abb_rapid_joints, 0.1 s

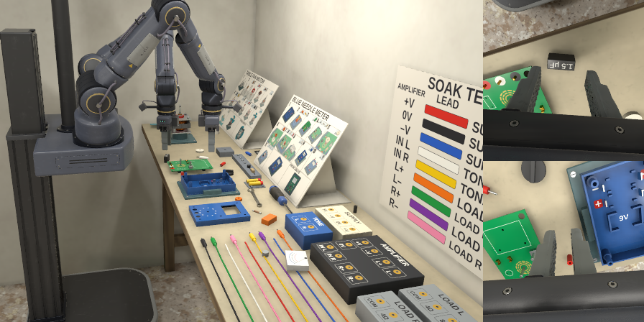R joints -4 40 6 110 -38 40 52, 433 -149 115, 0 0 -100, -21 -98 0, 16. L joints 1 54 31 127 -78 45 -105, 309 57 67, 0 1 -100, 37 93 1, 48. Torso joints 575. Base. Camera 44 -1730 646, 28 90 -34, 96 -29 3
T_ROB_R: MoveAbsJ [-3.7,39.6,5.9,109.7,-38.2,40.5,52.0], vmax, fine, tool0;
T_ROB_R: g_MoveTo 16.2;
T_ROB_L: MoveAbsJ [1.0,53.8,31.4,127.4,-77.7,45.3,-104.9], vmax, fine, tool0;
T_ROB_L: g_MoveTo 48.2;
Set_torso [575.3];
Set_base [0.0,0.0,0.0];

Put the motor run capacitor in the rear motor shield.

T_ROB_R: MoveAbsJ [-3.7,39.6,5.9,109.6,-38.2,40.5,52.0], vmax, fine, tool0;
T_ROB_L: MoveAbsJ [0.6,58.1,28.8,126.5,-83.5,44.1,-100.9], vmax, fine, tool0;
